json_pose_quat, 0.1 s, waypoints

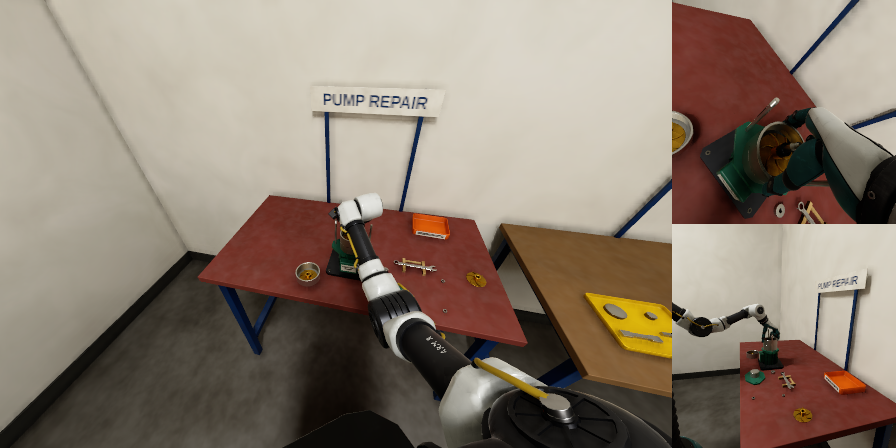R 647 -340 171, 0 0 -100, 98 -21 0, 94, tips 15 -9 123, 24 99 125, 6 100 125, -10 40 66, -21 39 59. Base. Camera 73 -37 733, 73 -30 -62, -38 -92 0
{"arm": {"position": [0.647, -0.340, 0.171], "rotation": [0.001, 0.777, 0.630, -0.001], "gripper": 0.094, "thumb": [0.015, -0.009, 0.123], "index": [0.024, 0.099, 0.125], "middle": [0.006, 0.100, 0.125], "ring": [-0.010, 0.040, 0.066], "little": [-0.021, 0.039, 0.059]}, "base": [0.000, 0.000, 0.000]}

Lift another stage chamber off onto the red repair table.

{"arm": {"position": [0.648, -0.340, 0.172], "rotation": [0.000, 0.774, 0.634, -0.002], "gripper": 0.075, "thumb": [0.016, 0.037, 0.124], "index": [0.023, 0.077, 0.127], "middle": [0.006, 0.078, 0.124], "ring": [-0.010, 0.040, 0.063], "little": [-0.020, 0.039, 0.057]}}
